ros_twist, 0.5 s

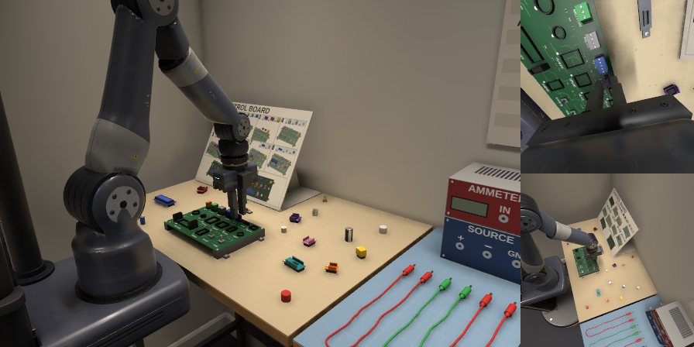R 403 39 900, 0 0 -100, 100 0 0, 17. Base. Camera -193 -690 1315, 65 69 -32, 72 -69 -4

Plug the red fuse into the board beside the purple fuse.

twist: {linear: {x: 0.103, y: 0.135, z: 0.042}, angular: {x: 0.00, y: 0.00, z: 0.00}}
gripper: {position: 0.017}
cmd_vel: {linear: {x: 0.000, y: 0.000}, angular: {z: 0.000}}
